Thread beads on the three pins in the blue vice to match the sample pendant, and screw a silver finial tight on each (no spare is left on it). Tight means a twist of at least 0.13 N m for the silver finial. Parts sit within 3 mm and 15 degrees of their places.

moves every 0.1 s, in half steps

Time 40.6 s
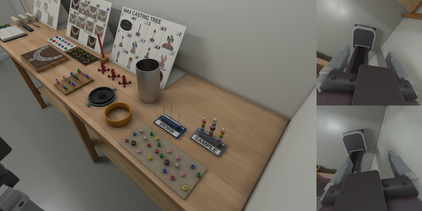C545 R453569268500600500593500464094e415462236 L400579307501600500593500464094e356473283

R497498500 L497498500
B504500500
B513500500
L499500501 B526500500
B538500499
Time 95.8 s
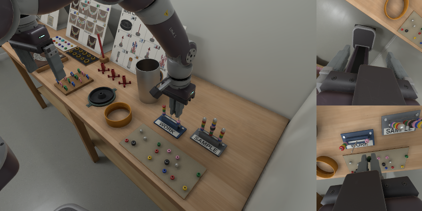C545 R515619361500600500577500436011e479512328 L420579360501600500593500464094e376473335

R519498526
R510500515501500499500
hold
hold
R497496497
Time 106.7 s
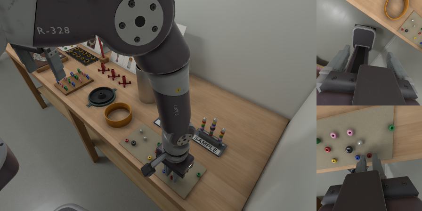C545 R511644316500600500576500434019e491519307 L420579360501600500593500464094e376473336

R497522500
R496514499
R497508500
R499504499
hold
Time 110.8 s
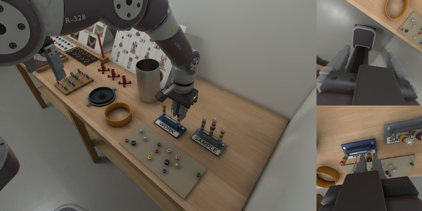C545 R518628366500600500576500435019e481522331 L420579360500600500593500464094e376473335

hold
hold
hold
R488490489
R477484475
R460482455
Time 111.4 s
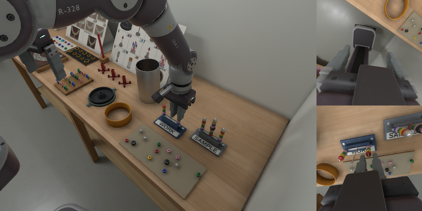C545 R514626362500600500576500434019e480518330 L421579360500600500593500464094e376473335

R447488437
R440506427
R440530427
R447550434
R457556443
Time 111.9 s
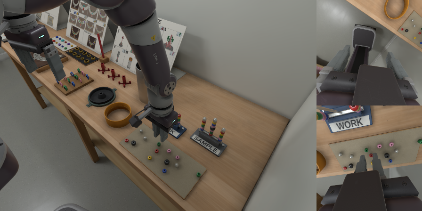C545 R500634344500600500576500434019e478512325 L420579359500600500593500464094e376473335

R471548464
R484534482
R491516492
hold
hold
hold
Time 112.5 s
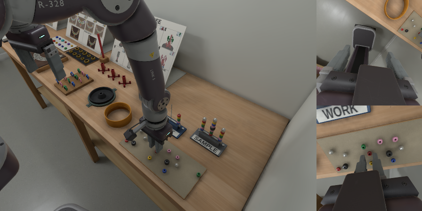C545 R497641340500600500575500434019e480517325 L420579360501600500593500464094e376473335

R500510500
R501522499
R501524499
R500520500
R497514500
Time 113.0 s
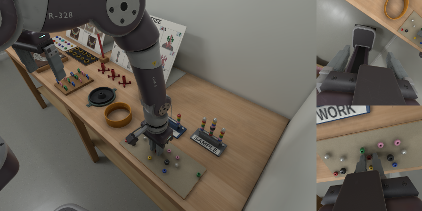C545 R498646340500600500575500434019e481522325 L421579360500600500593500464094e376473335

R496510499
hold
hold
R499496499501500499491
hold
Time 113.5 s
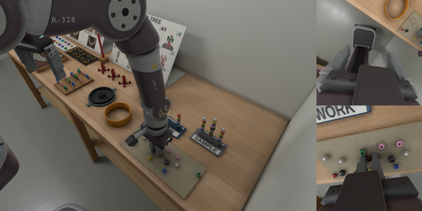C545 R498648340500600500575500434013e481524326 L420579360500600500593500464094e376473335

hold
hold
R497482500
R499462501
R500436508
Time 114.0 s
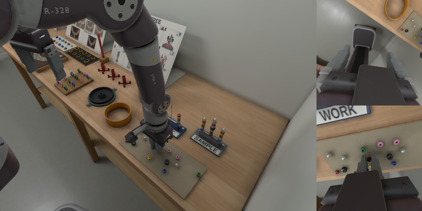C545 R498642340500600501575500434013e480520325 L421579360500600500593500464094e376473335

R501414520
R505410538
R512414555499500501500
R519426570
R528438581
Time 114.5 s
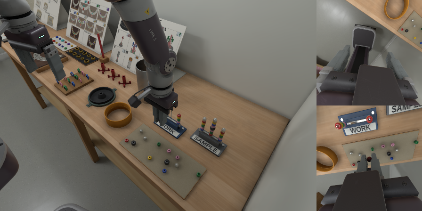C545 R502619355500600500575500434013e474505326 L420579360500600500593500464094e376473336

R535456585
R539472581
R533486561
R524496539
R512498517
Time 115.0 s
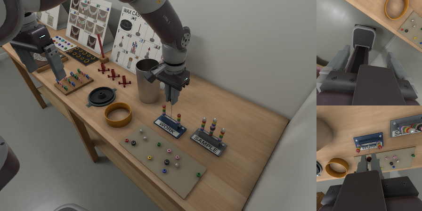C545 R511615371499600500576500434013e475511332 L421579360500600500593500464094e376473335

hold
hold
hold
R496508499
R494516500
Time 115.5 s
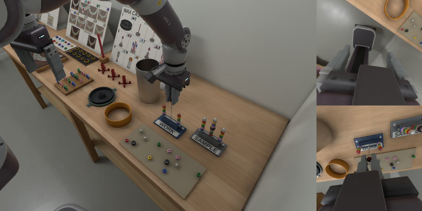C545 R510616371500600500575500434013e475512333 L420579360501600500593500464094e376473335

R496518499
R497514500
R497514500
R499516499
R497528497
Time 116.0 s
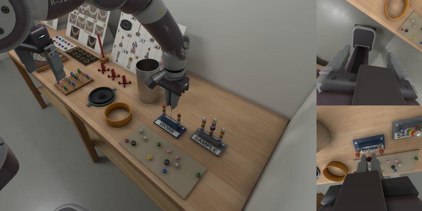C545 R510621372500600500575500434013e476515334 L420579360501600500593500464094e376473335

R496542499
R497560500
R497570500
R497556500
R496536499501500499510
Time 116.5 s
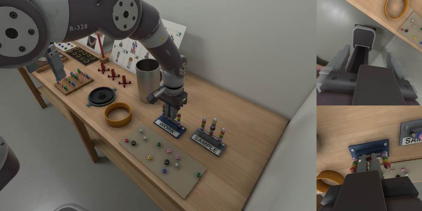C545 R510637372499600500575500434013e478528336 L421579360500600500593500464094e376473335

R496516499501500499506
hold
hold
hold
hold
R488490486
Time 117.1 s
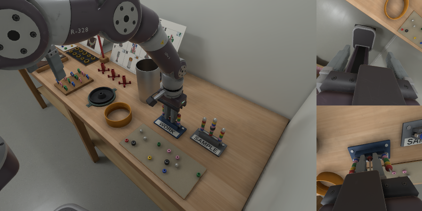C545 R510639372500600500575500434019e478530336 L420579360500600500593500464094e376473335

R475480471
R460472449
R450472428
R458492414
R473518412
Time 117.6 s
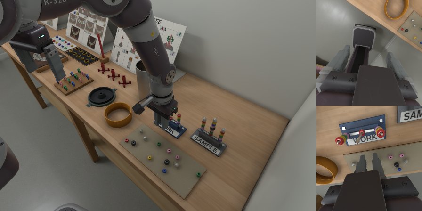C545 R502634359501600501575500434019e476517331 L420579360500600500593500464094e376473335

R485530434
R492528465
R492516485
hold
hold
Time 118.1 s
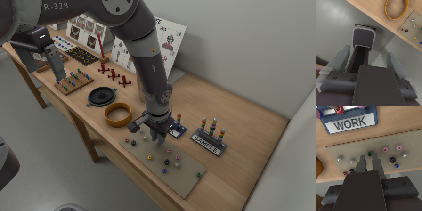C545 R499640347500600500575500434019e479519328 L421579360500600500593500464094e376473336

R499496499
hold
L499498499
R500504500
R501516501
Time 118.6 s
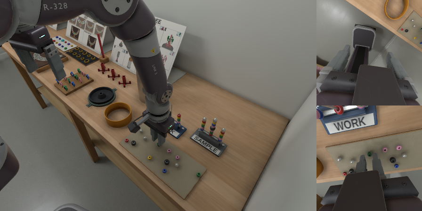C545 R499641347500600500575500434019e479519328 L421579360500600500593500464094e376473335

R501524499
R500522497
R499518499
R497512500
R497506500
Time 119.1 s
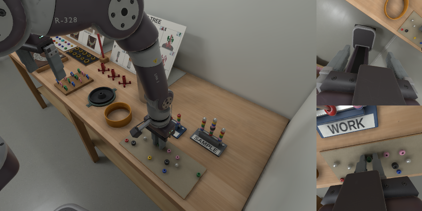C545 R500647347500600500575500434019e480525328 L421579360500600500593500464094e376473335

hold
hold
R497498497500500500490
hold
hold
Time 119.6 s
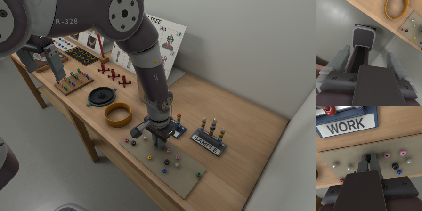C545 R500647347500600500575500434011e480525328 L420579360501600500593500464094e376473335

hold
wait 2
R497484500
R497466500
R499440504
R500418511
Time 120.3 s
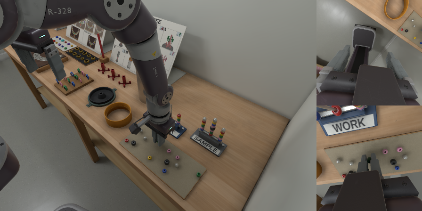C545 R500642347500600500575500434011e479519327 L421579360500600500593500464094e376473335

R502408524
R507412537
R516420553
R522432564
R533450572
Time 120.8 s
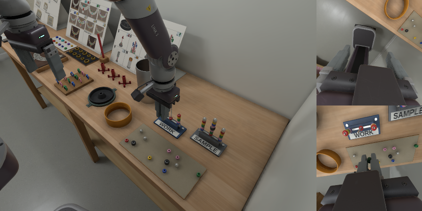C545 R503618359500600500575500434011e473505328 L420579360500600500593500464094e376473335

R538470571
R531486554
R522496532
R509498514
hold
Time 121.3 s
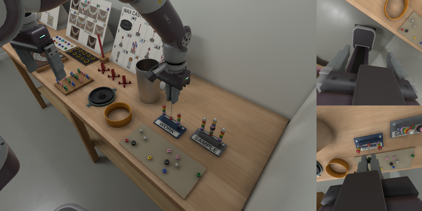C545 R511614371499600500575500434011e475511333 L421579360500600500593500464094e376473335

hold
R499498499
hold
R500506500
R499514501
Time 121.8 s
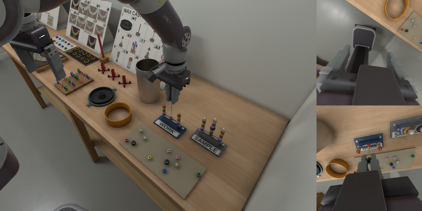C545 R511614372500600500575500434011e475512333 L420579360500600500593500464094e376473335

R497516500
R497514500
R497514497
R497516497
R497524500
